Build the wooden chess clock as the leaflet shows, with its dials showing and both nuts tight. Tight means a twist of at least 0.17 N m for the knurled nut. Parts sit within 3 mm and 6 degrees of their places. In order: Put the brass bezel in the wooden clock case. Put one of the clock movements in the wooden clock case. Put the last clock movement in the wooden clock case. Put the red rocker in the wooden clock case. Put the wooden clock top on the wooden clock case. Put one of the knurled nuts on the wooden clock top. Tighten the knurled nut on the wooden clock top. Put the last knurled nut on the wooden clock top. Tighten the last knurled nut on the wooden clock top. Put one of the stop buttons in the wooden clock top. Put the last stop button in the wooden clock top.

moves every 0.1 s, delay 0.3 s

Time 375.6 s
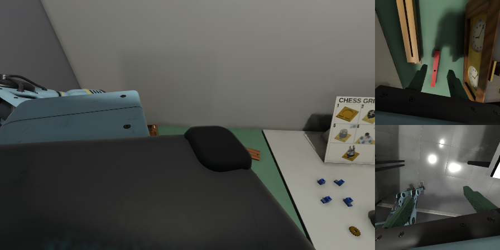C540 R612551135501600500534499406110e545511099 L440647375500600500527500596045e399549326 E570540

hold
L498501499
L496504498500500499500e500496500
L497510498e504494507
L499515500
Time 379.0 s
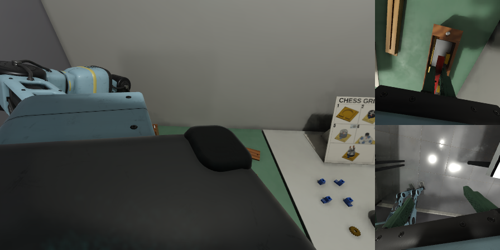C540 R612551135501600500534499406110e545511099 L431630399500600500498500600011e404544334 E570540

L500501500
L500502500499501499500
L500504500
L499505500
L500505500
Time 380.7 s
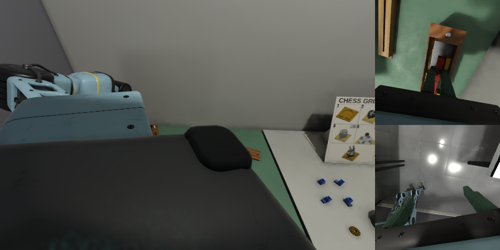C540 R613552135501600500534499406110e545511099 L430637400501600500498500600011e405546336 E570540

hold
L500492500
L501483499
L510478492500501500500
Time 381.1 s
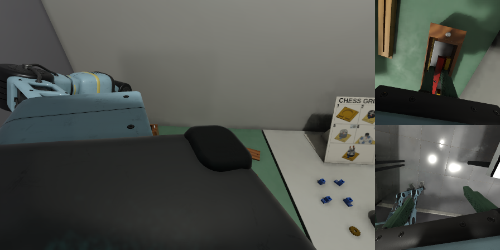C540 R613552135501600500534499406110e545511099 L430637400501600500498500600016e405546336 E570540

L522478485500503500500e495490491
L534483481500504500500e498492496
L543490481500504500500e503494503
L548496483500504500500e508497511
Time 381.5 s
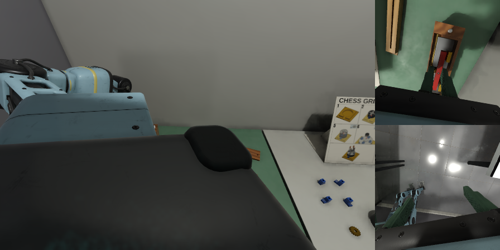C540 R612551135501600500534499406110e545511099 L434629397501600500500500600016e404543334 E570540

L551500486499504500500e513500517
L552502489499504500500e517503522
L552503492500505500500e520505524
L552504494500505500500e523507526
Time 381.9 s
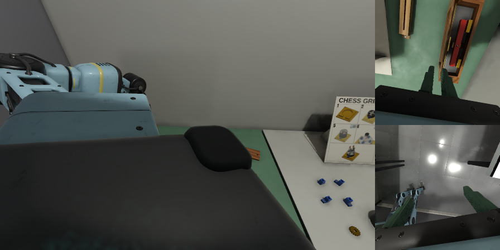C540 R612551135501600500534499406110e545511099 L452625390500600500506500600016e405540335 E570540

L551506495500504500500e527508527
L552507496500504500500e530509527
L552508497500505500500
L552508499500505499500
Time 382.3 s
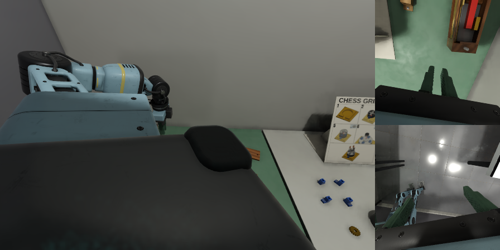C540 R612551135501600500534499406110e545511099 L475627386500600500513500599016e414542345 E570540

L552509499500504499500
L551510499500504500500
L551510500500504500500
L551510501500504500500
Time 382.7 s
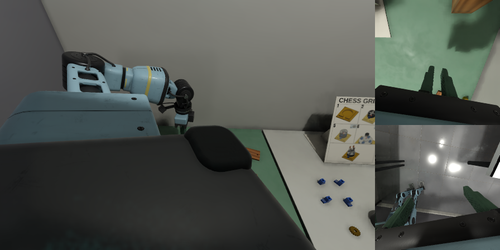C540 R612551135501600500534499406110e545511099 L497631385500600500519500598016e428546357 E570540

L551510501501504500500
L551511501501505499500
L551511501500505499500
L551512501500504500500e551510504
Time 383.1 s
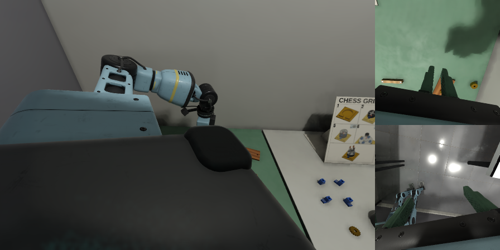C540 R612551135501600500534499406110e545511099 L520635384500600499525501597016e448551365 E570540

L551513501501504500500e552509501
L550513501501504499500
L546515499500504500500
L536514499500504500500
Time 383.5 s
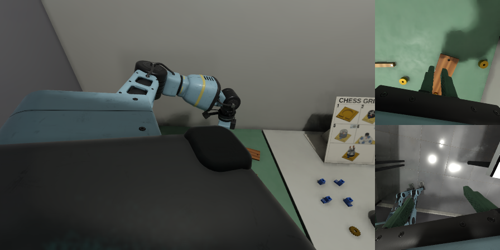C540 R612551135501600500534499406110e545511099 L542640385500600499532501595016e469556368 E570540

L523514499
L511509500501501499500
hold
hold
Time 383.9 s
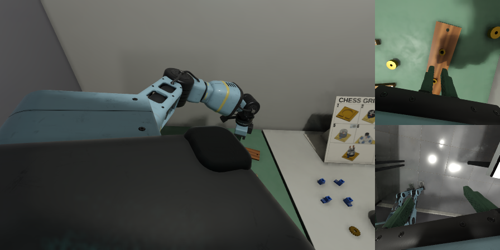C540 R612551135501600500534499406110e544511099 L559646384499600499537501593016e489561366 E570540

L500500500500500500500
L500501500
L500501500500500500540
L499500500500500500540
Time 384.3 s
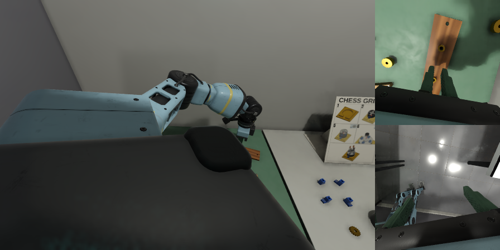C540 R612551135501600500534499406110e545511099 L561648384500600500538500593016e492563365 E570540

L498501500500500500540
L498506501500501500540
L499511501500501500535
L500514500
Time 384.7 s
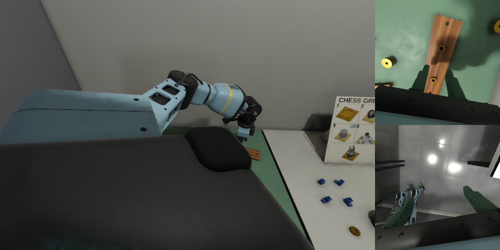C540 R612551135501600500534499406110e545511099 L561648384500600500538500593044e492563365 E570540

L501514500
L500514500
L500512500
L500508500
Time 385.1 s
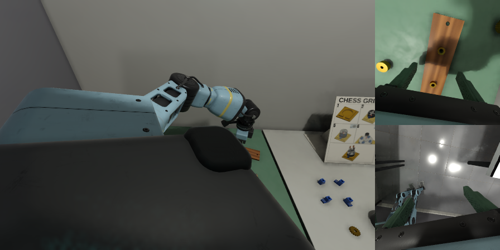C540 R612551135501600500534499406110e545511099 L561653384500600500538500592086e493565364 E570540

hold
hold
L500500500500500500460
L500500500500500500460
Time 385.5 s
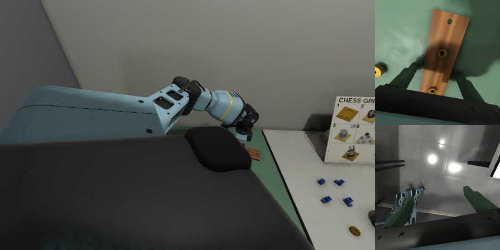C540 R612551135501600500534499406110e545511099 L561657384500600500538500592086e495567363 E570540

L500500500500500500460
L500500500500500500460
L500500500500500500460
L500500500500499500490
L500499500500499500490
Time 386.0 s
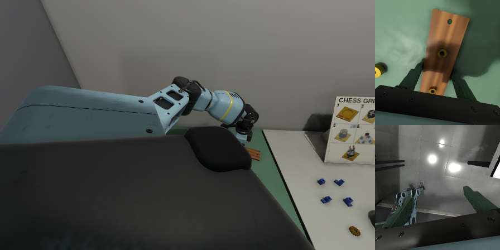C540 R612551135501600500534499406110e545511099 L561657384500600500538500592058e495567363 E570540

L496494499500500500490
L491486498500499500500
L477483496500497500500
L463484493500496500500
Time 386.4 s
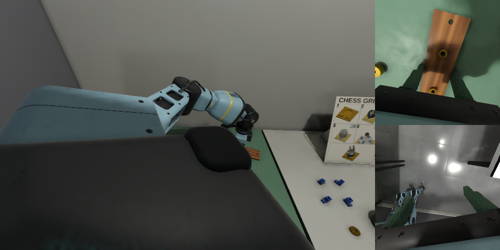C540 R612551135501600500534499406110e545511099 L561657384500600500538500593057e495567363 E570540

L453486491500496500500
L450488490499495501500
L449490490499495501500
L450490490500495500500
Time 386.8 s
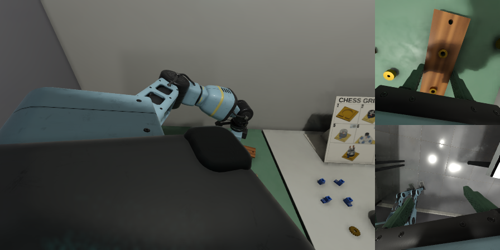C540 R612551135501600500534500406110e544511099 L551651383500600501534499594057e483562367 E570540

L449490490500495500500
L449490491499495501500
L449490492499495501500
L450490493500495500500
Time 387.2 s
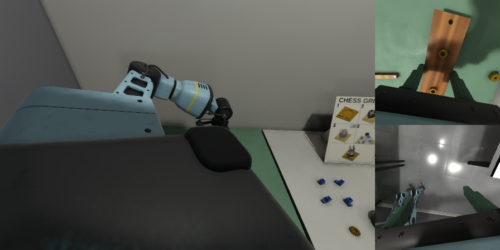C540 R612551135501600500534500406110e545511099 L529646379500600501527499596057e461556368 E570540

L448489494500495500500e455487481
L449489495499495500500
L449488496499495500500
L449488497500495501500
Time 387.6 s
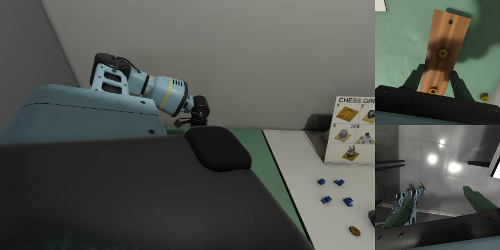C540 R612551135501600500534500406110e545511099 L507641375500600501520499598057e440549363 E570540

L449487499500495501500e463485470
L450487500500495500500e465486468
L449487502500495500500e469486467
L449487504500495500500e473486467
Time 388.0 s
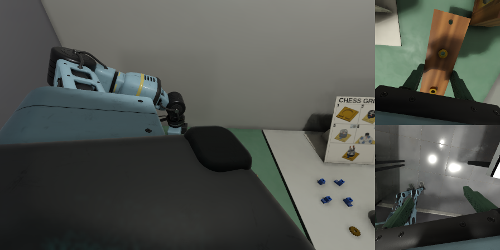C540 R612551135501600500534500406110e545511099 L485636374500600500512500599057e422542352 E570540

L449486507499495501500e477488468
L450485509499495500500e481490470
L453487512500496500500e485493475
L455489514501497500500e488495480
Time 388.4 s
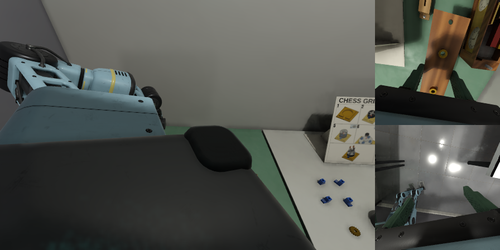C540 R612551135501600500534499406110e545511099 L463631375500600501505499600057e408536338 E570540

L463495513500498501500e493499488
L475501510
L488502506
L496500503
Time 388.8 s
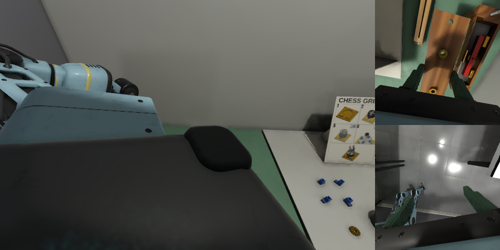C540 R612551135501600500534500406110e545511099 L442625380500600500499500600057e401533326 E570540

hold
L500500500
hold
L500501508
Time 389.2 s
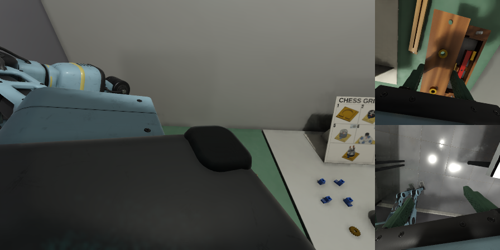C540 R612551135501600500534499406110e545511099 L435625383499600500498500600057e400533325 E570540

L500501518
L500502526
L500503529501500499500
L500502528e509511516
L499501525e509511515
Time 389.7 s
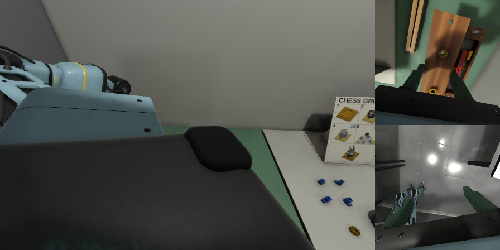C540 R612551135501600500534499406110e545511099 L435626387499600500498500600057e401534328 E570540

L500501516
hold
hold
hold
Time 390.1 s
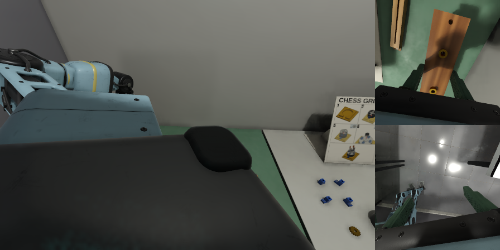C540 R612551135501600500534499406110e545511099 L435626398500600500498500600057e405538335 E570540

hold
L500501500
L500503500
L500505500
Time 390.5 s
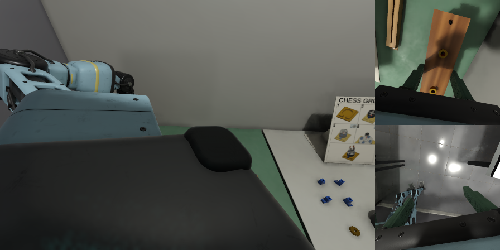C540 R612551135501600500534499406110e545511099 L435627400500600501498499600057e406539336 E570540

L500505500
L500505500
L500505500
L500506500
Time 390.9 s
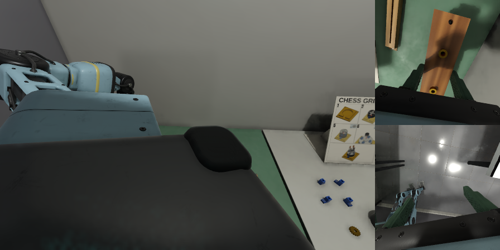C540 R612551135501600500534499406110e545511099 L435628400500600501498499600057e406539336 E570540

L500506500
L500505500
L500505500
L500505500
